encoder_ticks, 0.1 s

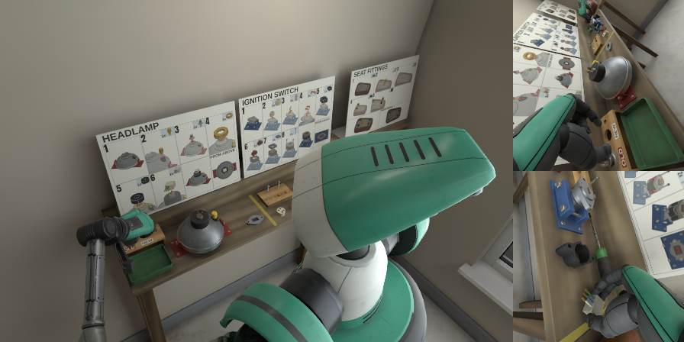R joints 90 115 -108 90 126 -33 -80, 320 -657 19, 15 -30 -94, 91 42 1, 25, tips 15 26 125, 24 66 126, 7 66 126, -10 40 66, -21 39 59. L joints 58 50 -44 98 92 -67 -69, 552 159 128, 42 -7 -90, 8 100 -4, 18, tips 15 -24 124, 15 -70 126, 7 -43 74, -10 -40 66, -22 -39 59. Torso joints 254. Base. Camera -73 428 901, 49 -60 -63, -75 -66 5
3076,3360,823,3077,3481,1673,1137,25,15,26,125,24,66,126,7,66,126,-10,40,66,-21,39,59,2709,2619,1549,3161,3091,1281,1259,18,15,-24,124,15,-70,126,7,-43,74,-10,-40,66,-22,-39,59,254,0,0,2048

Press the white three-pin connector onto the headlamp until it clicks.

3050,3379,884,3104,3451,1646,1181,9,18,54,114,22,52,121,6,53,120,-10,40,63,-20,39,56,2709,2620,1550,3162,3092,1281,1258,18,15,-23,124,15,-70,125,7,-43,73,-10,-40,66,-22,-40,59,254,0,0,2048
